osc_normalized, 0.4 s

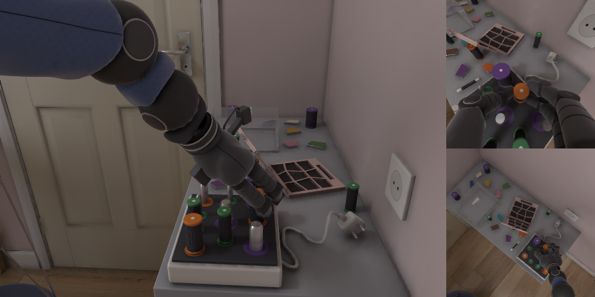R 879 -262 103, 45 39 -80, 64 -77 -2, 21, tips 0 -23 177, 15 21 178, -15 21 178. Base. Camera 833 -799 441, -2 91 -41, 100 0 -3

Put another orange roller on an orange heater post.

[0.000, 0.000, -0.002, 0.000, 0.000, 0.000, 0.61, 0.000, -0.064, 0.011, 0.000, 0.053, 0.006, 0.000, 0.055, 0.005, 0.000, 0.000, 0.000]
